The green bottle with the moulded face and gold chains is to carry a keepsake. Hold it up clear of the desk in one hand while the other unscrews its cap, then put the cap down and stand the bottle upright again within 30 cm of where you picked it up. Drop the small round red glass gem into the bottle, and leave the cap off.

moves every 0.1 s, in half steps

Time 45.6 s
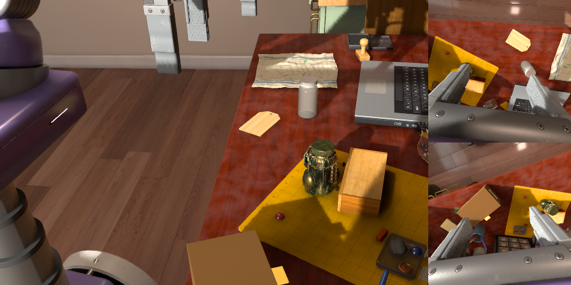C534 R482554391500600500532500595094e411481373 L512567478500600500532500595094e441484485

R500500500500500500464
R500502502500502500500 L500502498498498502500
R500504502500506500500 L501506496495494503500
R501508504500512500500 L500514492491488504500
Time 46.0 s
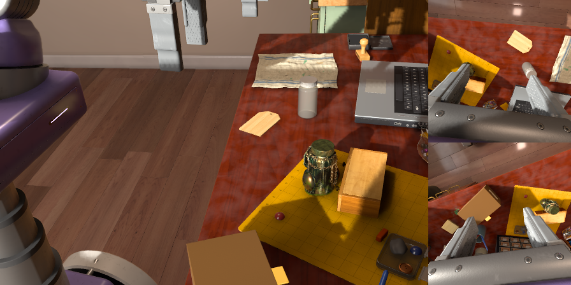C534 R482554391500600500535500594068e411481373 L512568477499600498529503596094e442485485

R503512505500520500500 L498520487486480508500
R503516507500528500500 L499528482480472510500
R502520509500536500500 L501538476473464515500
R504524511500544500500 L502544470468456516500
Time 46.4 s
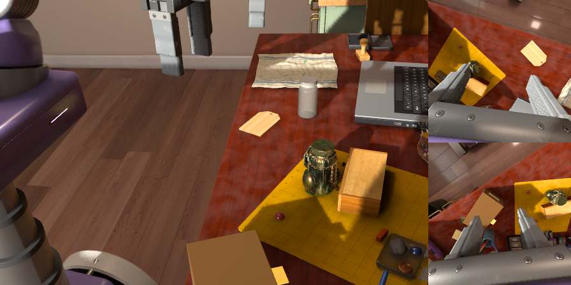C534 R483558393500600500556500583058e412481375 L512575472492598480505521598094e446489486

R504526513500548500500 L502546468466452518500
R504528513500550500500 L504546468464450519500
R504528513500550500500 L504546468464450519500
R504528513500552500500 L504546468464450519500
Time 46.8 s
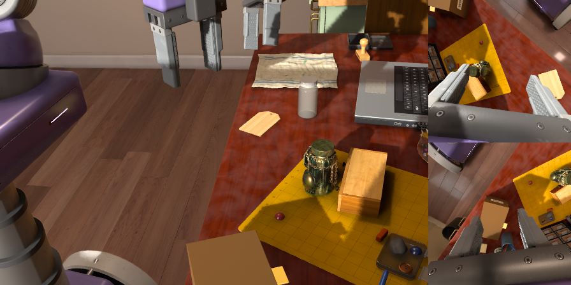C534 R484564396500600500583500556058e414482379 L513585465491587451465543583094e452497491

R504528513500552500500 L506544467464450519500
R504528513500550500500 L506544469464450519500
R504528513500550500500 L508544471464450518500
R504528513500550500500 L510544471464450518500
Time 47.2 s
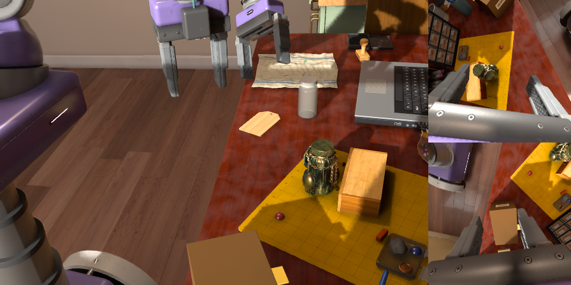C534 R485571398500600500598500521058e416484383 L514595458503570428432554550094e455505498

R504528513500550500500 L510544471464452518500
R504530513500550498500 L512544472464452519500
R504528513500550498500 L511544474464450519500
R504528513500552500500 L511544476464450519500
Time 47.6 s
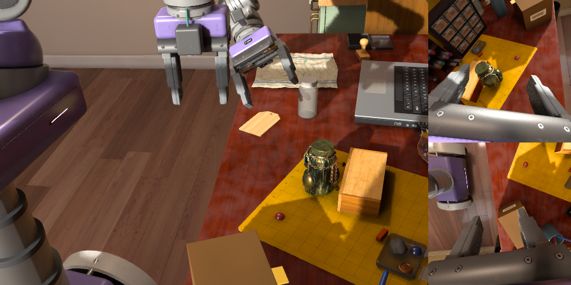C534 R485577401500600500599500483058e418486388 L516605452523550417414550506094e457515505

R506528513500552500500 L512544478464450518500
R504528513500548500500 L512544478464450518500
R504524513500544500500 L512544478466450520500
R502522509500538500500 L516546479466450520500
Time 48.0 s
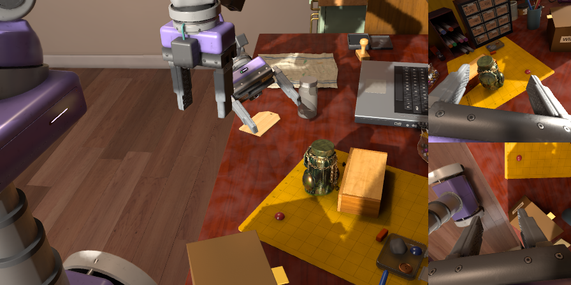C534 R486583404500600500586500450058e421488393 L519615447549533419414532461094e457529514

R503518507500530500500 L520550479466452518500
R501512506500522500500 L524552480468456516500
R501506504500514500500 L528550479471460515500
R500504500500506500500 L528544483475466512500
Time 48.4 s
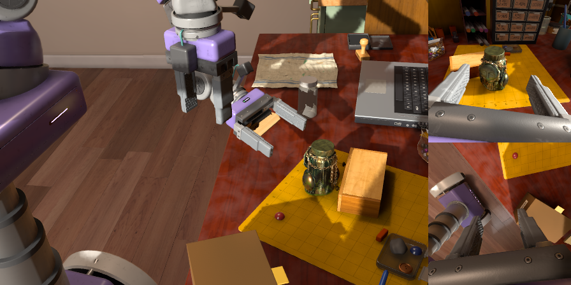C534 R486585405500600500578500437058e422490396 L525626443569523432428510431094e457549517

R500502500500502500500 L523538484482474511500
L518528489488482508500
L514518492493488505500
L507510495496494501500
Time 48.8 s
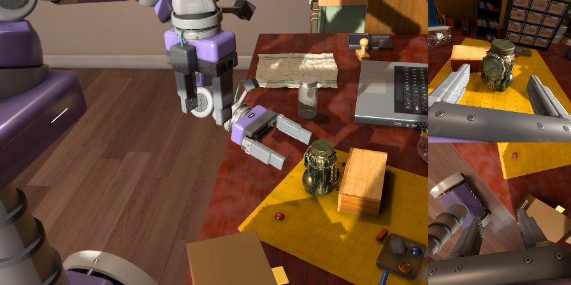C534 R486585405500600500578500437058e422490396 L528631441576521439437500422094e458559514

hold
hold
hold
L504502499
L511506496
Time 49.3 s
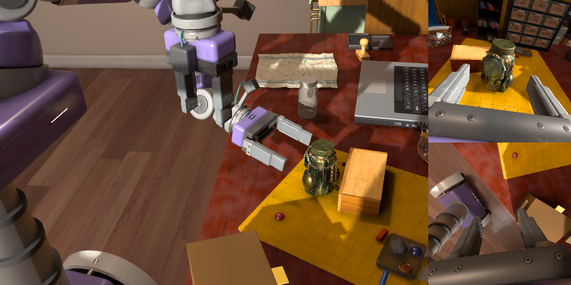C534 R486585405500600500578500437058e422490396 L529631440576521439438500422094e458560514

L523510488500502500500
L532514480500504500500
L540518471500504500500
L545520468500504500500
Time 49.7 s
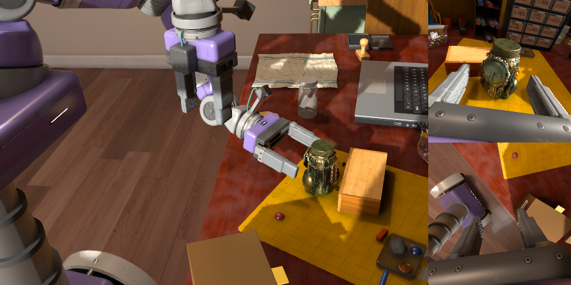C534 R486585405500600500578500437058e422490396 L535634436575520437436500423094e461564508

L543518466
L536514470500500502460
L525508478500498500460
L515504487500498500460
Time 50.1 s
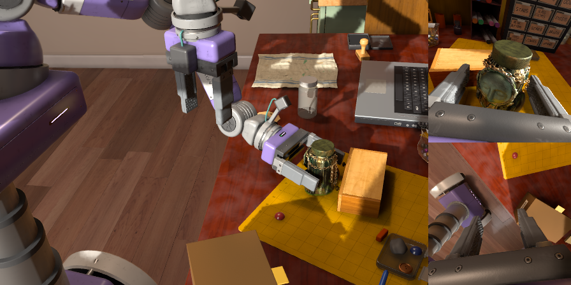C534 R486585405500600500578500437058e422490396 L543637430574521436435500424094e464568500

L507502493500500500460
L504502501502500500460
L500502502502500500490
L500502502500500500490
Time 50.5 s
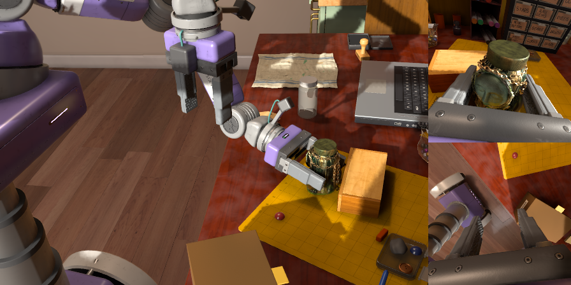C534 R486585405500600500578500437058e422490396 L544638429574521437435500424073e464569499

L500502500500500500490
hold
hold
hold
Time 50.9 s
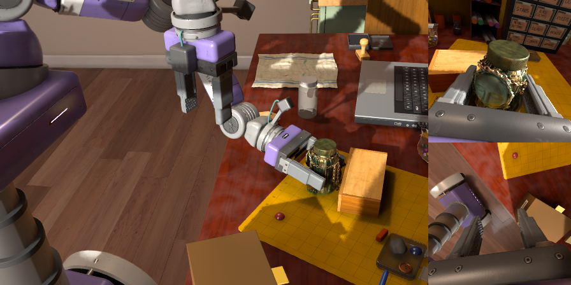C534 R486585405500600500578500437058e422490396 L544638429574520437435500424073e464569499

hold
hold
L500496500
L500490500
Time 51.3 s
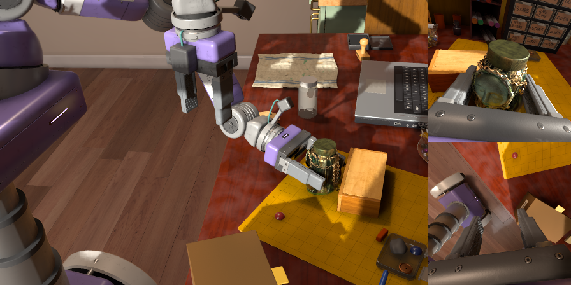C534 R486585405500600500578500437058e422490396 L544637429574521437435500424073e464569499

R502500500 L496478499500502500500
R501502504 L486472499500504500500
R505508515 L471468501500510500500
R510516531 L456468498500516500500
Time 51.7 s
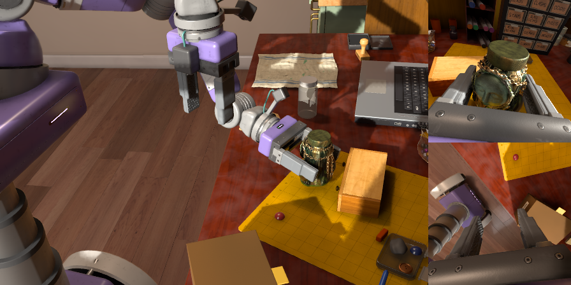C534 R487586407500600500578500437058e422491397 L540631429571521433431500427074e464563503

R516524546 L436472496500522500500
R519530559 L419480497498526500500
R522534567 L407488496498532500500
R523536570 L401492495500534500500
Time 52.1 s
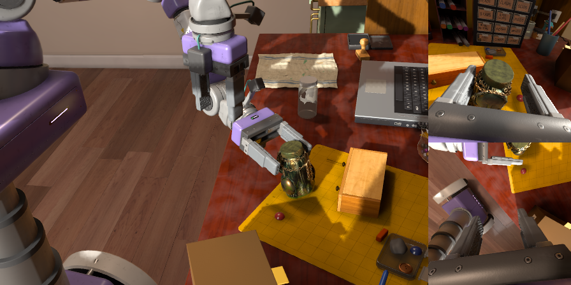C534 R492593420500600500578500437058e427498404 L522627428556521420418500443075e462555509

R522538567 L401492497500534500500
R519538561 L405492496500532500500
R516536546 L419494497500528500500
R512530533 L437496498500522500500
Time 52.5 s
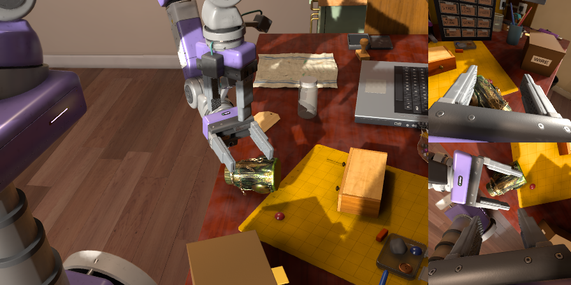C534 R496601432500600500578500437058e431508412 L503626428538521410408500461065e460549513

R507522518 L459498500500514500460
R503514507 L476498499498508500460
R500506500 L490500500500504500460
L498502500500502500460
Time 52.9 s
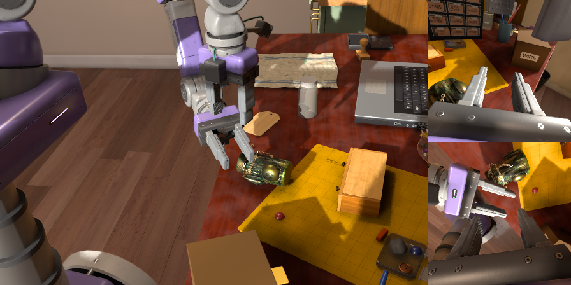C534 R496604433500600500578500437058e432511414 L498625428533521408406500466035e460548513

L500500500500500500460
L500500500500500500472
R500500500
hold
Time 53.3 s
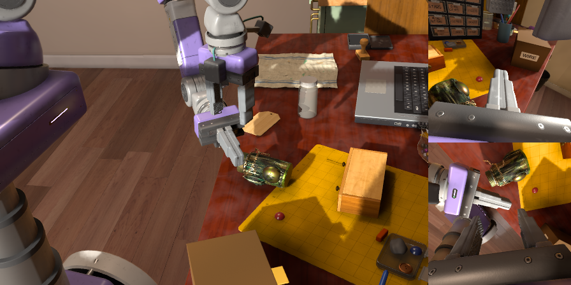C534 R496604433500600500578500437058e432511414 L498625428533521408406500466000e460548513

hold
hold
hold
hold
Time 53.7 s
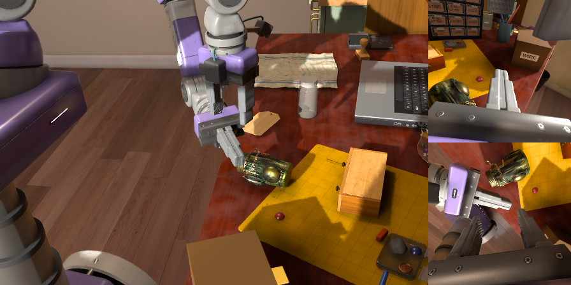C534 R496604433500600500578500437058e432511414 L498625428533521408406500466000e460548513

hold
R496496489 L500496500500500500540
R490490476 L500492500500500500540
R485480452 L500484500500500500540
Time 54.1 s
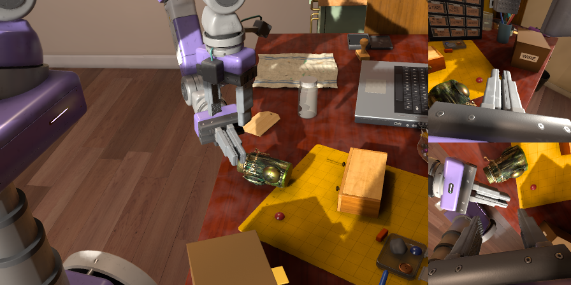C534 R495602430500600500578500437058e432509412 L498624428533521408406500467013e460547513

R477470430 L500478500502502498540
R470462411 L500474500505508495540
R466458400 L500474500508512489540
R465456396 L502478502513520484540
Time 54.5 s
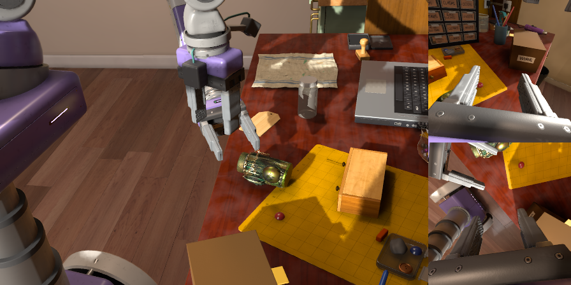C534 R488594410500600500578500437058e426496402 L498619428528523407404507473071e460541513

R465456397 L504484503518526479530
R469462406 L506492503521532474500
R474468422 L503500505524536472500
R482478446 L505502507526538470500
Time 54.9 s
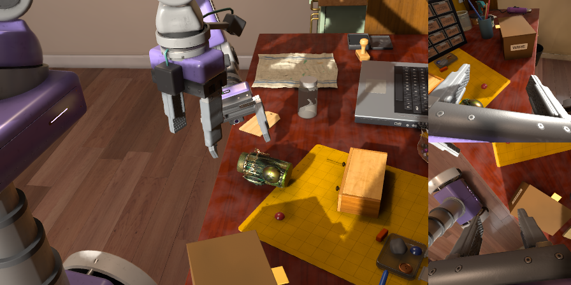C534 R482586391500600500578500437058e420487390 L499617429510535407404529500094e462533506

R488486467 L506502509528540469500
R495494485 L506504509528540469500
R499498496 L507504507526538468500
L506504509526538468500
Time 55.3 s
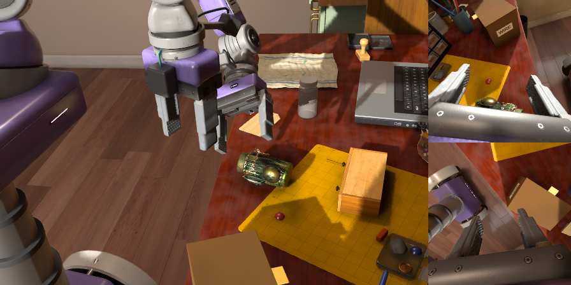C534 R481585388500600500578500437058e418485388 L501618431494553416419547535094e465526498

L508504510526540468500
L510506510526540468500
L510508510528538469500
L510508512528538469500
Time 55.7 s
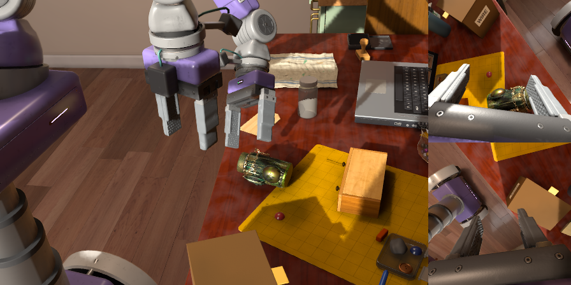C534 R481585388500600500578500437058e418485388 L503619434487572432446553566094e466520489

L510510512526540468500
L512514512526538468500
L514514513528538469500
L514514513528538469500
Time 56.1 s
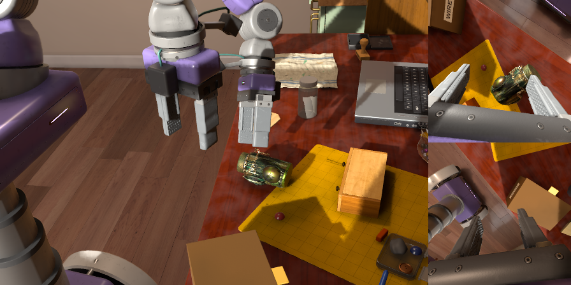C534 R481585388500600500578500437058e418485388 L506622436488587452481545587094e466515481

L514512513526540468500
L514512513526540468500
L516512513526538468500
L516510511526536470500
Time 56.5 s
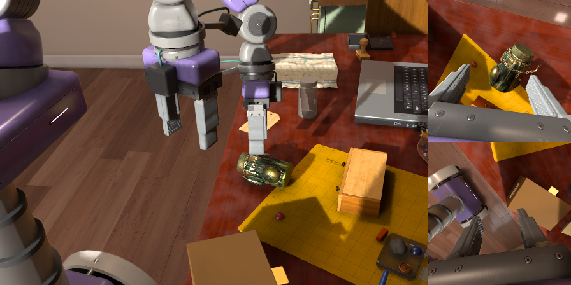C534 R481585388500600500578500437058e418485388 L509625439499596472518528595094e465511472

L514508511526534472500
L513508509521528477500
L511506506516522483500
L507504505510514488500
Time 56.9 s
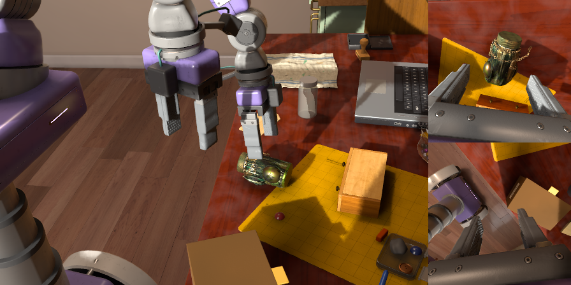C534 R481585388500600500578500437058e418485388 L512626441510598485539510591094e464508464

L504502503505508493500
L502502502503504496500
hold
hold
hold
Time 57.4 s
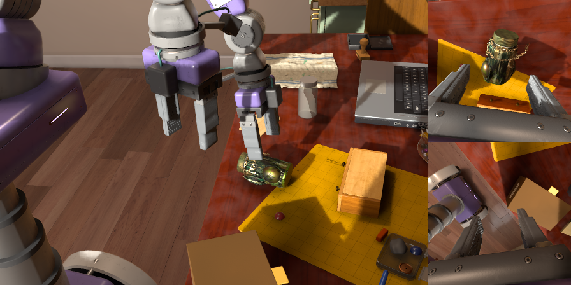C534 R481585388500600500578500437058e418485388 L512626441512598487542507590094e464508463

L500504498
L500508498
L502516498
L505526497500500498500
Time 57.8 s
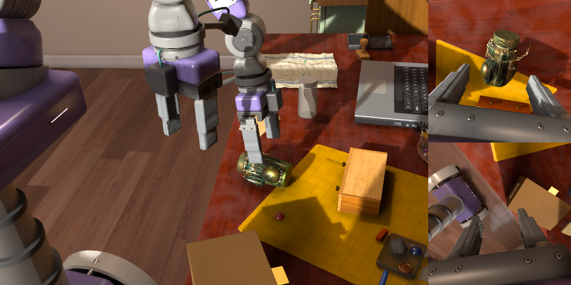C534 R481585388500600500578500437058e418485388 L512629441512598487542507591094e464509462

L507538495498500498500
L507546493498500498500
L507550493
L509550494
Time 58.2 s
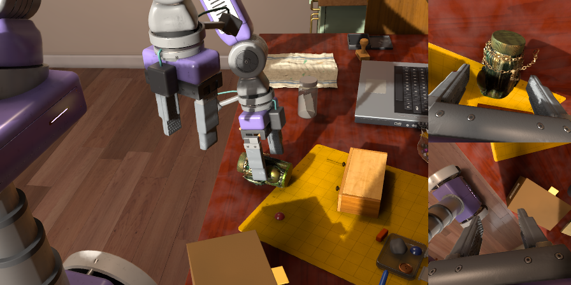C534 R481585388500600500578500437058e418485388 L514639439513598486542507590094e468517461

L507542493
L505534495500500500460
L503522496500500500460
L500514498500500500460
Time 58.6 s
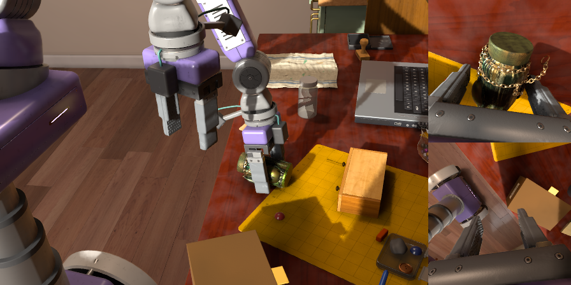C534 R481585388500600500578500437058e418485388 L515646438513598486542507590084e470524460

L500506498500500498460
L500502500500500500460
L500502500500500500490
L500502500500500500490
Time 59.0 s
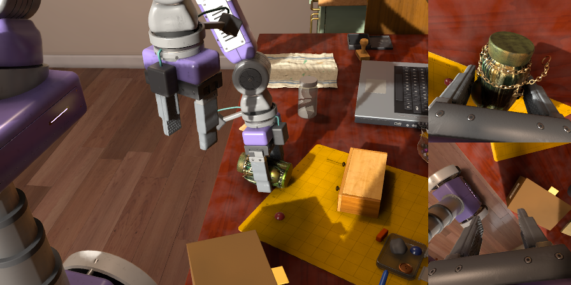C534 R481585388500600500578500437058e418485388 L515646438514598486542507590077e470524460

L500502500500500500490
hold
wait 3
L500494500
L500484500
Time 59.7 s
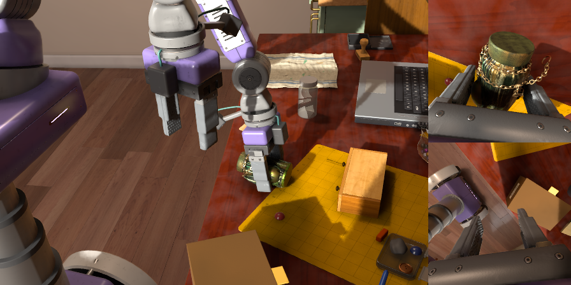C534 R481585388500600500578500437058e418485388 L515645438514598486542507590077e470524460

L500466500
L500454500
L498448500497496504500
L494450497492490509500
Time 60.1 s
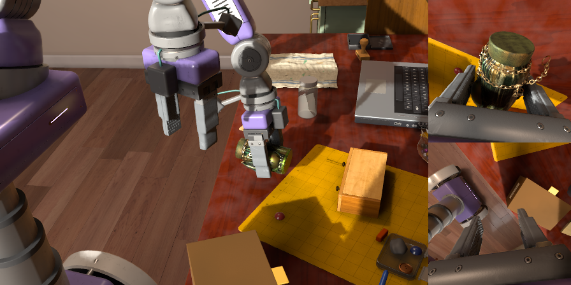C534 R481585388500600500578500437058e418485388 L515635438512598485540509591077e468517461

L491462496487480516500
L487476495484474521500
L485488493479468524500
L485494491477466526500
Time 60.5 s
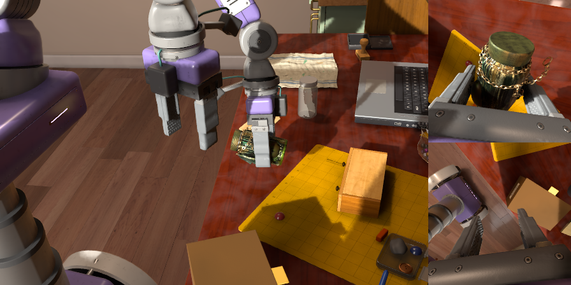C534 R481585388500600500578500437058e418485388 L512631437501596473517526595077e467515468

L483494491477464526500
L483494491477464526500
L483494491476464528500
L483494491476466528500
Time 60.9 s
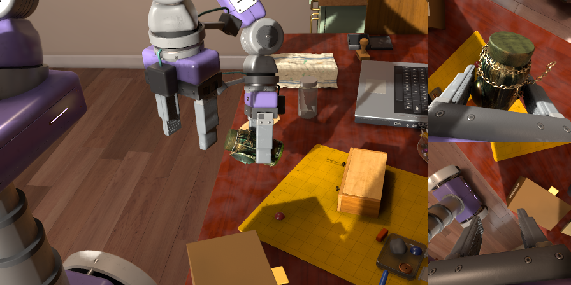C534 R481585388500600500578500437058e418485388 L508630435491589456485543589077e468519476

L485494491477466526500
L487492491477464526500
L485492491476464528500
L485494491476464528500
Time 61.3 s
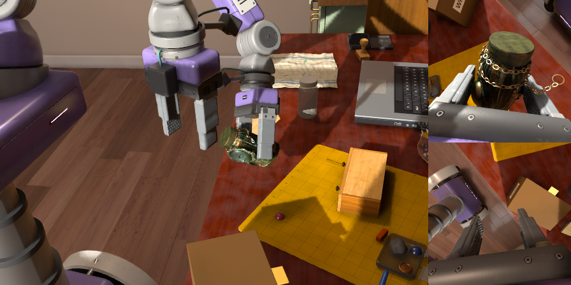C534 R481585388500600500578500437058e418485388 L505628433489578438453551572077e468523485

L487496493476464528500
L489496494476466528500
L489496492477466526500
R502500502 L489500492477464526500
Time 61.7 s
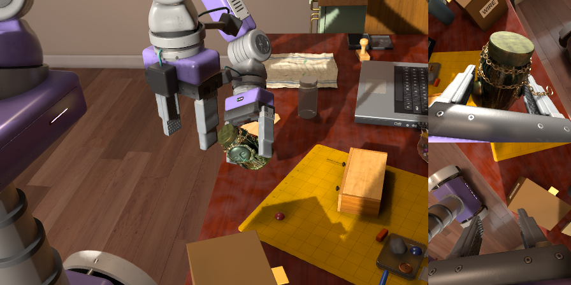C534 R481585388500600500578500437058e418485388 L503627431493563423426549547077e467528493

R504504509 L489500494476464528500
R506508522 L489500494476464528500
R513512539 L491500494479464526500
R518516554 L491500494477466526500
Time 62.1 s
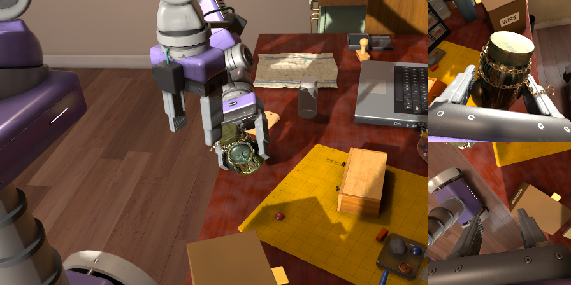C534 R483587395500600500578500437058e420487391 L500627430504549413408537516077e465535502

R522520567 L493500497477466526500
R526524578 L493500497476464528500e485532534
R529524583 L493500497476464528500
R529524583 L493502497479466526500
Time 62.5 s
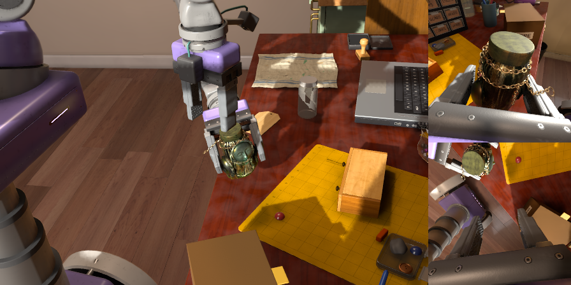C534 R489592411500600500578500437058e425494400 L499628429519535408402517486077e462542510

R527526585 L494502499481468523500
R527526583 L494500499482474519500
R525528572 L496500499487482514500
R519530559 L498500498492488509500
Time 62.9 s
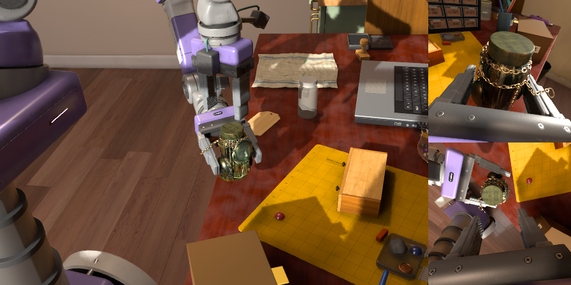C534 R494598428499600500578500437058e429504410 L498628429531528409405501468077e458548516

R514528543
R509522528
R506516513
R503512505
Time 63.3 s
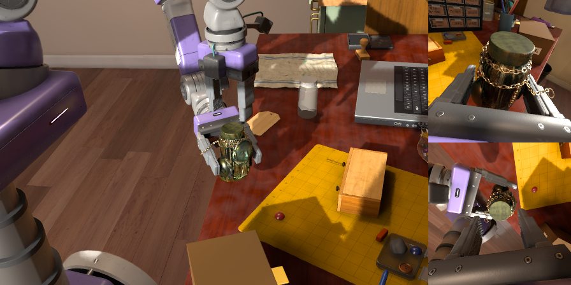C534 R496602434500600500578500437058e431510414 L498628428532528410406501467077e457549517

hold
hold
hold
R500504498
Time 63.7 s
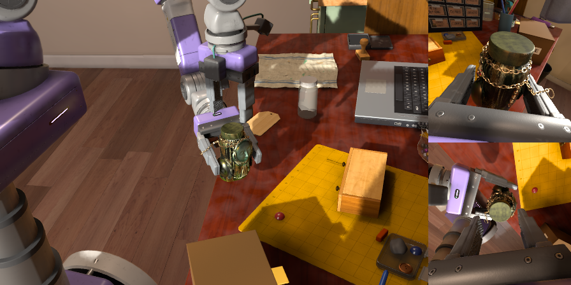C534 R496603434500600500578500437058e432511414 L498628428532528410406501467077e457549517

R500512498
R500522500
R500528500
R502532500
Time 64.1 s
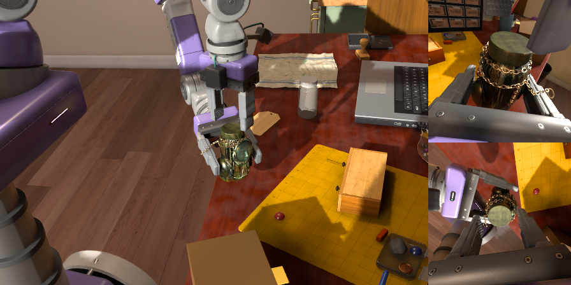C534 R496608433500600500578500437058e433513415 L498628428532528410406501467077e457549517

R502532500500500500460
R500524500500500500460
R500514500500500500460
hold
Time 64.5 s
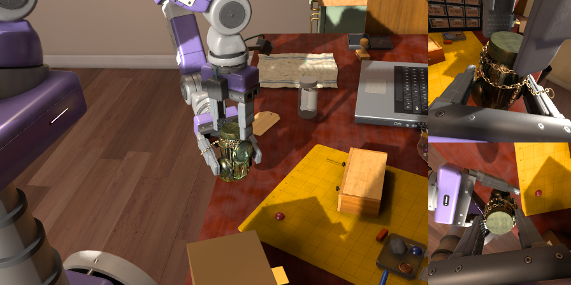C534 R496612433500600500578500437044e434516415 L498628428532528410406501467077e457549517

R500500500500500500460
R500500500500500500490
R500500500500500500490
R500500500500500500490
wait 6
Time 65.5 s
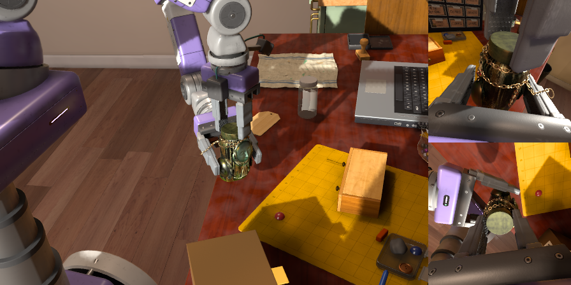C534 R496612433500600500578500437042e434516415 L498628428532528410406501467077e457549517

R500500500500484500500
R500500500500464500500
R498500500500440500500
R498500500500422500500
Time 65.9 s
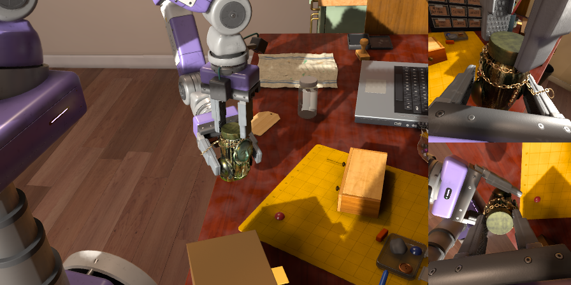C534 R496612434500600500590500456042e435516414 L498628429534528410406501465077e457549517

R500500498500408500500
R500500498500398500500e512500468 L498500500
R500500498500394500500
R502498498500394500500
